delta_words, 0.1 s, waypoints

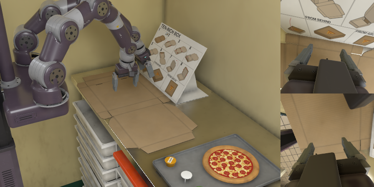R -76 805 1497, -9 98 18, 89 0 45, 94. L 30 808 1661, 29 94 15, 45 0 -89, 94. Base. Camera 1788, 0 49 87, 100 0 0

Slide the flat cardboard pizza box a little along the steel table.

R right 2 down 21 away 1 cw 1 L right 3 down 21 away 3 tipaway 0 B500500500
